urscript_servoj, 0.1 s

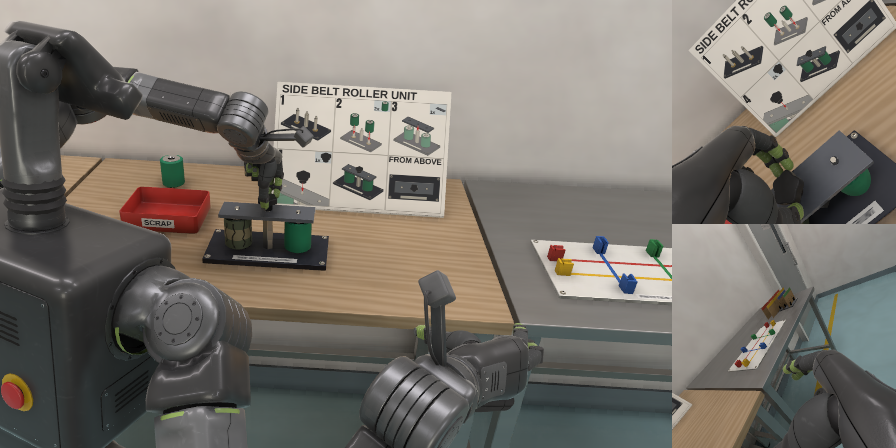R joints -41 28 110 134 -81 73 -112, 203 -507 205, 81 40 -42, 43 -90 -2, 96, tips 15 -12 123, 23 106 124, 6 106 125, -10 40 66, -21 39 60. L joints 122 8 -98 92 77 -91 99, 520 -38 129, 0 0 -100, -96 -27 0, 36, tips 14 -21 124, 24 -72 125, 6 -72 125, -10 -41 59, -21 -40 52. Torso joints 191. Base. Camera -345 -558 643, 80 34 -49, 42 -91 5
servoj([-0.7223, 0.4895, 1.9221, 2.3458, -1.4089, 1.2721, -1.9606]) # right
rq_move(0) # right
set_thumb([0.015, -0.012, 0.123]) # right
set_index([0.023, 0.106, 0.124]) # right
set_middle([0.006, 0.106, 0.125]) # right
set_ring([-0.010, 0.040, 0.066]) # right
set_little([-0.021, 0.039, 0.060]) # right
servoj([2.1325, 0.1315, -1.7069, 1.6013, 1.3386, -1.5807, 1.7231]) # left
rq_move(159) # left
set_thumb([0.014, -0.021, 0.124]) # left
set_index([0.024, -0.072, 0.125]) # left
set_middle([0.006, -0.072, 0.125]) # left
set_ring([-0.010, -0.041, 0.059]) # left
set_little([-0.021, -0.040, 0.052]) # left
set_torso([0.191])
set_base([0.000, 0.000, 0.0000])

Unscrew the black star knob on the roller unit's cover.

set_middle([0.005, 0.106, 0.125]) # right
servoj([2.0658, 0.2977, -1.6344, 1.7034, 1.3122, -1.3103, 1.2039]) # left
set_thumb([0.014, -0.020, 0.124]) # left
set_middle([0.006, -0.073, 0.125]) # left
set_ring([-0.010, -0.040, 0.065]) # left
set_little([-0.021, -0.039, 0.056]) # left
set_base([0.000, 0.000, 0.0003])
